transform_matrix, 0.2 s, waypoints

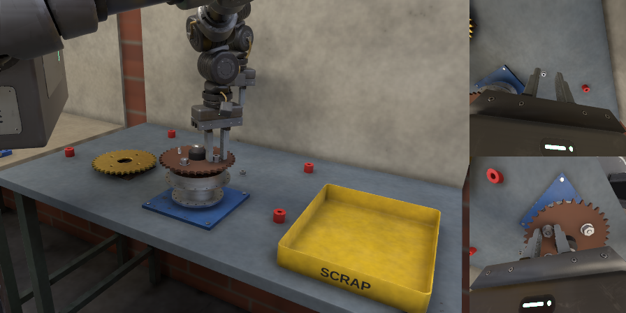R 459 30 142, 0 0 -100, -98 -19 0, 26. L 582 297 183, 0 0 -100, 100 2 0, 30. Base. Camera 246 -795 471, 28 89 -36, 96 -29 3
right matrix: 0.193 -0.981 -0.002 0.459 -0.981 -0.193 0.000 0.030 0.000 0.002 -1.000 0.142; gripper: 0.026
left matrix: -0.019 1.000 -0.004 0.582 1.000 0.019 0.001 0.297 0.001 -0.004 -1.000 0.183; gripper: 0.030
base: 0.000 0.000 0.000

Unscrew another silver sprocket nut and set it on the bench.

right matrix: -0.324 -0.946 -0.002 0.459 -0.946 0.324 0.001 0.030 0.000 0.002 -1.000 0.142
left matrix: -0.020 1.000 -0.004 0.582 1.000 0.020 0.001 0.297 0.001 -0.004 -1.000 0.183
